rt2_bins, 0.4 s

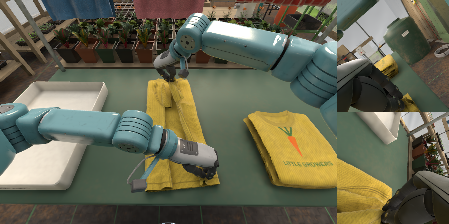R 653 -3 94, 26 -20 -94, 45 89 -7, 0, tips 16 38 125, 21 49 125, 7 49 125. L 313 -98 50, -12 -35 -93, -1 94 -35, 0, tips 16 -38 125, 21 -52 126, 5 -46 125. Base. Head 0 50. Camera 198 0 436, 64 0 -77, 0 -100 0

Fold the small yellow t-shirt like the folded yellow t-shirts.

0 127 140 95 121 120 128 255 128 128 128 128 128 128 128 128 128 128 134 115 115 130 124 255 128 128 128 128 128 128 128 128 128 128 128 128 128 128
